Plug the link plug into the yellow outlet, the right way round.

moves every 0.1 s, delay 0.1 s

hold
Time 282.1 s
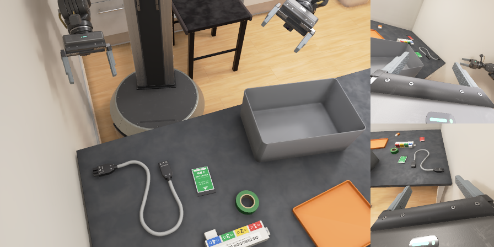C555 R435661406528550418410482459110e413635528 L569644430440507421423468556110e602599540

Re495501499
Re487502499
hold
hold
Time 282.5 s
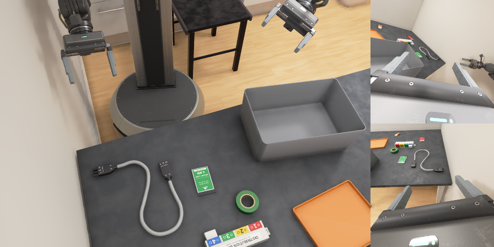C555 R435661405528550418410482459110e409635528 L569644430440507421423468555110e602599540

hold
hold
hold
hold
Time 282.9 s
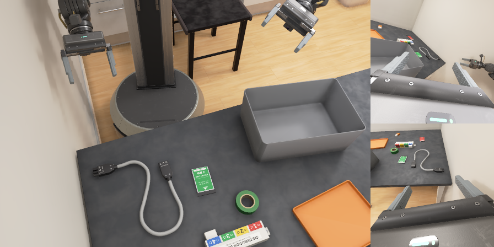C555 R435661405528550418410482459110e410635528 L569644430440507421423468555110e602599540

hold
B501500503
B506500513
B512500527
L501501500 B518501542
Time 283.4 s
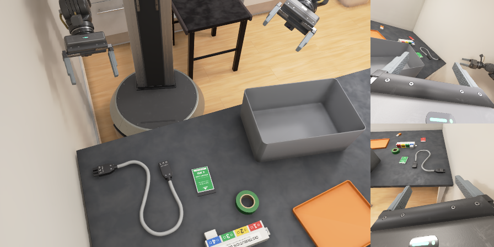C555 R440661403531550419412482456110e410635523 L572643432443507418421468553110e602599543

R502501498 B523501554
B528502563
L501500500 B532502571
R501500500 B534502576
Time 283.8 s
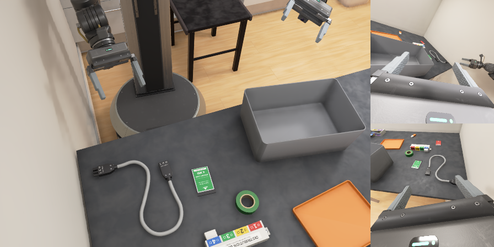C555 R467661390545550426421482441110e416635504 L591644443458507410413468538110e600599557

L501500500 B534502577
B533502577
B532502573
B529502566
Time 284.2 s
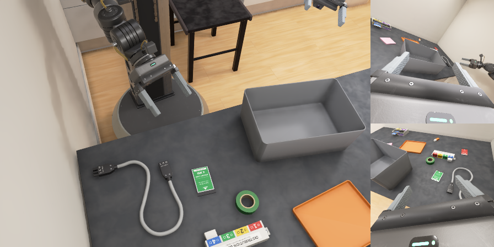C555 R501661381559550437436482425110e427635481 L612644459478507403407468518110e596599573

B525502557
B519501543
R498499500 L499499500 B514501529
L498499499 B507501516
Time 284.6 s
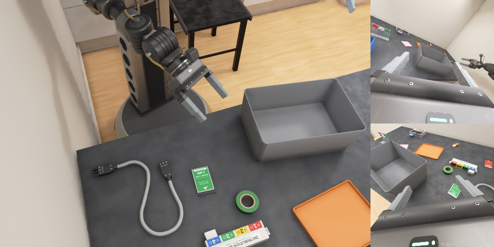C555 R524661379567550446446482417110e436635469 L623644472492507401405468506110e591599582

R497499499 B504500501
B507500485
B514500470
R500502498 L501501496 B522500455
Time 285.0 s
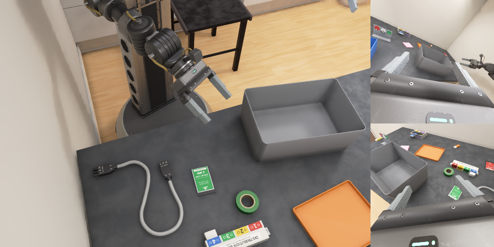C555 R521661376566550443444482419110e437635467 L623643466489507401406468508110e595599576

B528499441
L501501495 B532498431
R499501498 L499500497 B535498425
B537498423
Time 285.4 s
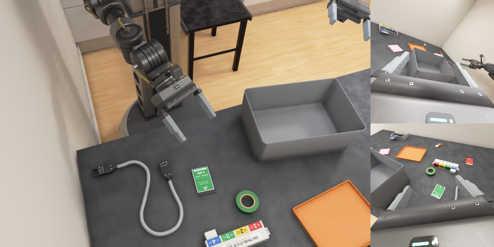C555 R504661358554550433430482431110e437635463 L620644427471507405409468525110e613599542

B537498423
B536498425
R500500500 B533498432
B528498442
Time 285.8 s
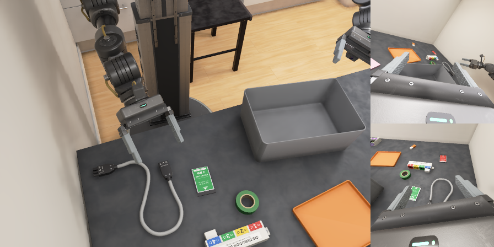C555 R480662342539550423417482446110e437635459 L609644385452507413416468544110e625600499

B521499454
L499498504 B515499470
R501498503 B507500486
L502499504
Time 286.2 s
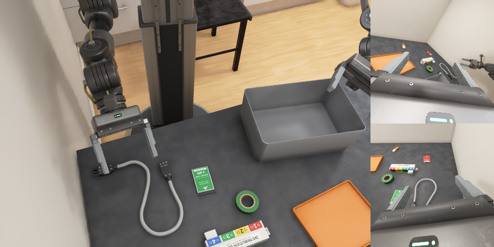C555 R468662337532550419413483455110e436635458 L600644367443507418421468552110e628599479

hold
R501499501
hold
hold
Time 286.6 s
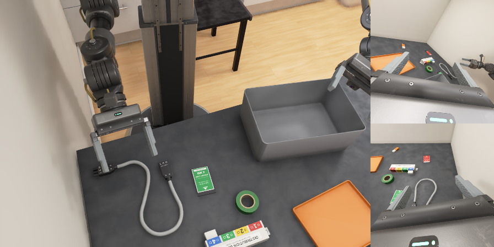C555 R469661338532550419413482455110e437635458 L601644369444507418421468552110e628599480

hold
hold
hold
R497498514 L486500496501502497495
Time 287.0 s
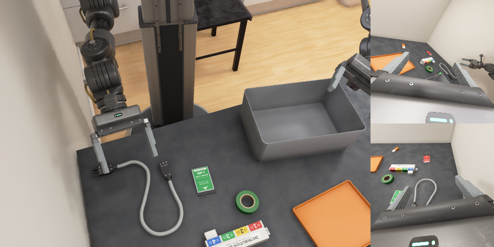C555 R469661337532550419413482455110e437635458 L601644369444507418421468552110e628599480

R494496527 L471500491502505494491
R492495539 L456499487503507492500
R491493544 L448500487504508490495
R491493548 L443500486504508490500
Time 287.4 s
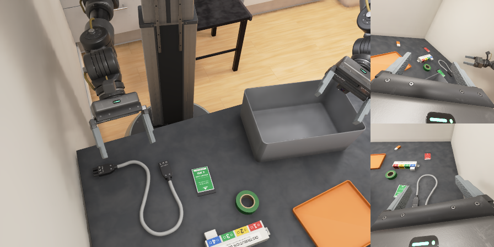C555 R466659351532550419413482455110e435632472 L586644364438516423422474557096e629600475

R491493548 L442501486504508489495
R491494547 L441501487504509490500
R490493546 L442501488504509489496
R490494547 L443501489504509490500
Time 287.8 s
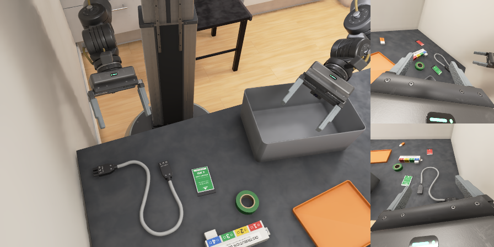C555 R462657370532550419413482455110e432625491 L562645359433529431426481564087e626604464

R490493547 L442501490504508489495
R491493547 L443502491504508490500
R491493547 L441502491504509489495e475518461
R491494547 L442502492504509489500e472517458
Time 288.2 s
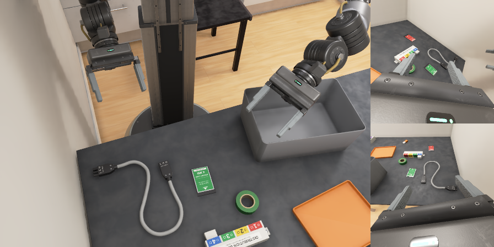C555 R458654389532550419413482455110e428613509 L539645355431542441432488572077e619611450

R491494544 L442502493504508490495
R492495538 L442502494504508490500
R494496530 L442502495504508490496
R497498517 L442503495504509489500
